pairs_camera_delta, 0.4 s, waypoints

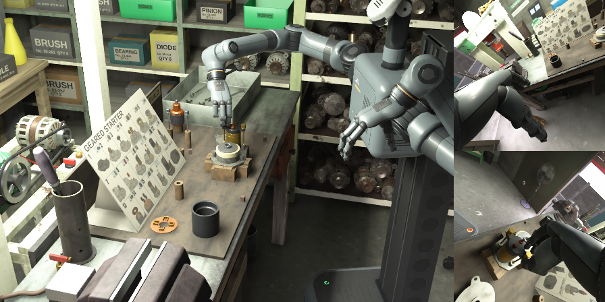R -9 -105 1970, 0 89 46, 16 45 -88, 20, tips 17 29 123, 25 65 125, 6 64 125, -13 40 66. L 334 -8 1368, 1 87 49, 100 -5 7, 96, tips 17 13 122, 29 -106 123, 6 -107 125, -18 -107 121. Base. Camera 1848, -1 -87 -49

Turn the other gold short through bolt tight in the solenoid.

R: position x=-2 y=+1 z=+1 rotation rx=+0.4 ry=-31.4 rz=-18.3 grip=+1 thumb thumb_x=-1 thumb_y=+0 thumb_z=+0 index index_x=+1 index_y=+0 index_z=+0 middle middle_x=+0 middle_y=+0 middle_z=+0 ring ring_x=+0 ring_y=+0 ring_z=+0 | L: position x=-1 y=+1 z=+0 rotation rx=+0.4 ry=-0.1 rz=+0.1
